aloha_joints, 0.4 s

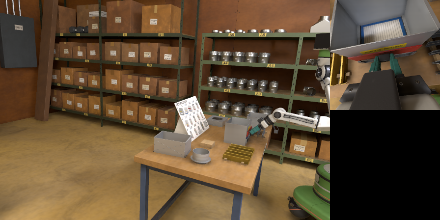R joints -72 44 112 116 -35 -50 -7, 727 -172 90, 49 -51 -70, -72 -70 0, 29. Torso joints 469. Base. Camera 1842 1213 604, -30 -93 -22, -95 30 4
[-1.251, 0.770, 1.948, 2.024, -0.618, -0.869, -0.125, 0.31, 0.469, 0.000, 0.000, 0.000]

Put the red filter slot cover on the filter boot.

[-1.237, 0.760, 1.947, 1.996, -0.622, -0.851, -0.119, 0.00, 0.469, 0.000, 0.000, 0.000]
